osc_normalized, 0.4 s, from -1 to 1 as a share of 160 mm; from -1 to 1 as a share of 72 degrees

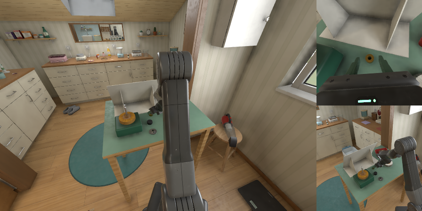R 584 307 52, 37 59 -72, 85 -53 0, 56. Base. Camera -85 30 613, 78 26 -57, 32 -95 0

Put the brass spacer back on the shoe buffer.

[0.054, 0.070, -0.154, 0.000, 0.000, 0.000, -0.02, 0.000, 0.000, 0.000]
